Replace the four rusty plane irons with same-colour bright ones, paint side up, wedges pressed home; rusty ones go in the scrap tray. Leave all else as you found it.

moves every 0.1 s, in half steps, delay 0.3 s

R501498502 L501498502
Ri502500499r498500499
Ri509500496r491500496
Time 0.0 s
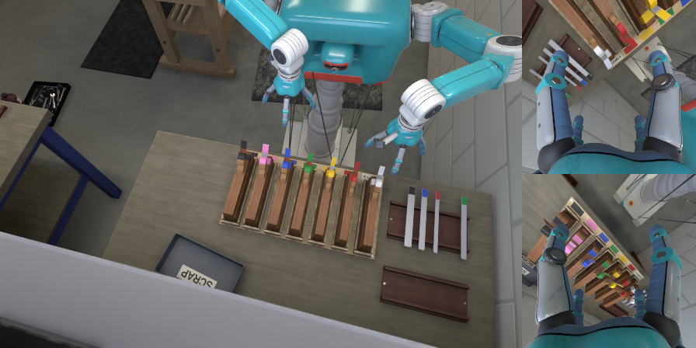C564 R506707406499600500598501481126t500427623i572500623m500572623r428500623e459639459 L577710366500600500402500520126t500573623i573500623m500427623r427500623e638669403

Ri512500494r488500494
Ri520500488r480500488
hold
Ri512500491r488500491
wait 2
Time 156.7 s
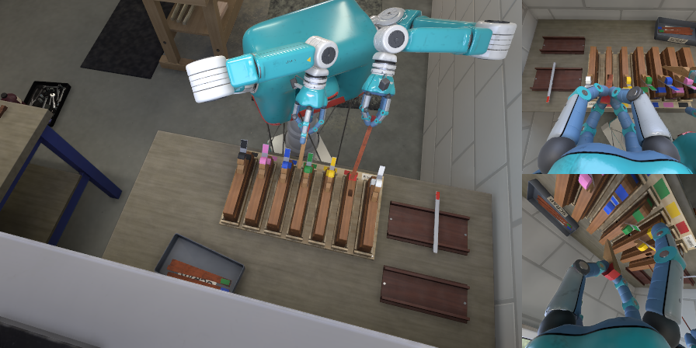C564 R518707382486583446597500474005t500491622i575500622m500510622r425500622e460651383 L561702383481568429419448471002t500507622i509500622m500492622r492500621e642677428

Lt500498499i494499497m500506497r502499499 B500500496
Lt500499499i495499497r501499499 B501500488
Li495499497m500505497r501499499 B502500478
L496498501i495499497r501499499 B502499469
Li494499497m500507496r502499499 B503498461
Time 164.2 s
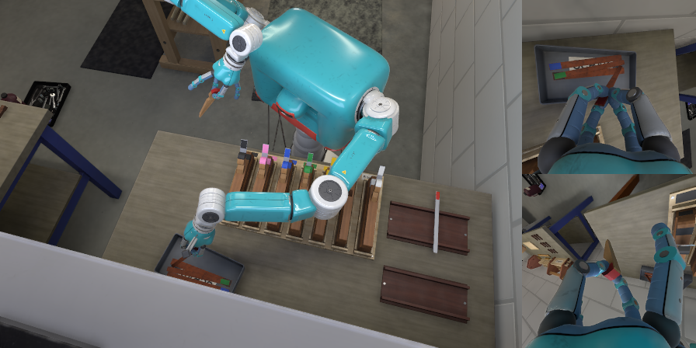C564 R450707419445583489519500402005t500491622i575500622m500509622r425500622e425651472 L434743307458586472418451471000t500506622i509500622m500492622r494500621e528706328

L534556470t500497498i494498497m500509495
L526554473i494498497
L521552475i494498497m500508495
L515552477i494498497
L514548480i493497496m500509494r505500497
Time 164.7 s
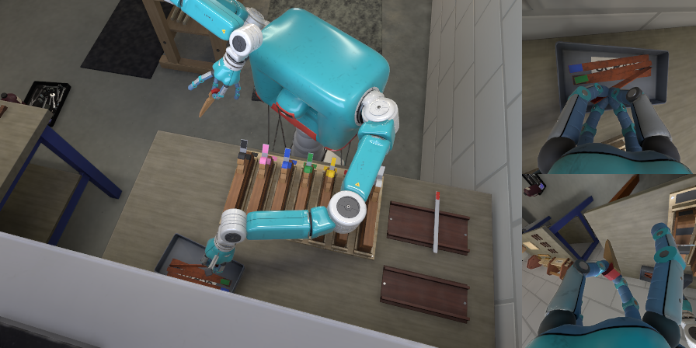C564 R450707419445583489519500402005t500491622i575500622m500509622r425500622e425651472 L445760298458586472418451471000t500506622i509500622m500492622r493500621e541715321

L510538486t500496498i492497495m500510494
L507526489i491497495r506500497
L504512494t500495497i490497495m500511494r507500496
Li490497495
Li490497495
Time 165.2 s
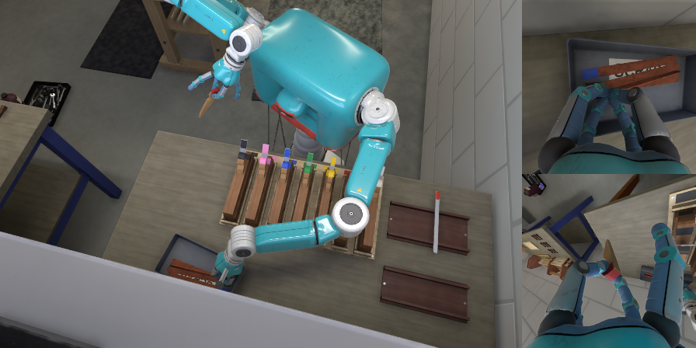C564 R450707419445583489519500402005t500491622i575500622m500509622r425500622e425651472 L449772292458587472418451471000t500506621i509500622m500493622r493500621e542721320

L501496502i490497495
Li490497495
Li491497495
Li491497495
L499496503i491497495
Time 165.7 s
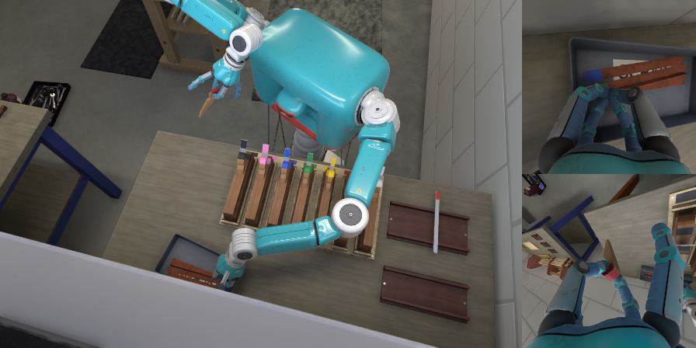C564 R450707419445583489519500402005t500491622i575500622m500509622r425500622e425651472 L449774292458586472418451471000t500506621i508500622m500493622r493500621e543722320

Li491497495
Li491497495
Li491497494
Li491497494
Lt500496498i493498496m500508495r505500497
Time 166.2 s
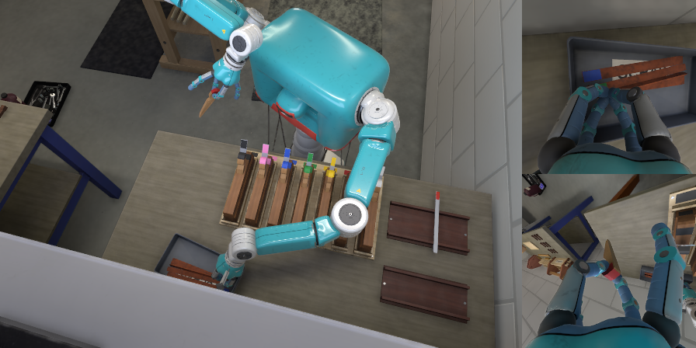C564 R450707419445583489519500402005t500491622i575500622m500509622r425500622e425651472 L449774292458586472418451471000t500506621i508500622m500493622r493500621e542722320

L503498501t500499499i497499499m500503498r502500499
Lt500501500i501500500m500499500r499500500
Lt500503500i502500500m500498500r498500500
Lt500503500i503500500m500497500r497500500
Lt500504500i504500500m500496500r496500500
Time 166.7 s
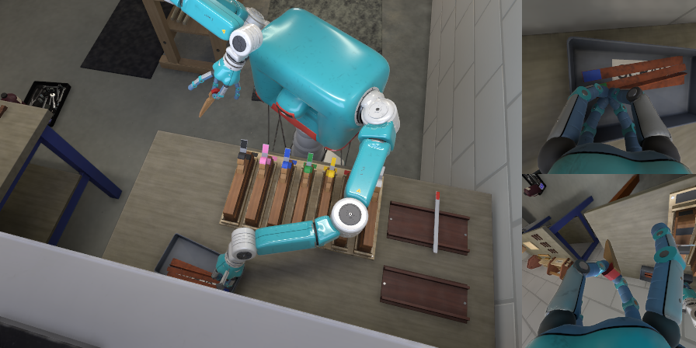C564 R450707419445583489519500402005t500491622i575500622m500509622r425500622e425651472 L449774292458586472418451471000t500506621i509500622m500492622r493500621e542722320

Lt500513501i512500501m500488501r487500501
Lm500488501
L501494502t500510501r490500502
L503484503
L506472504i502500500m500497500
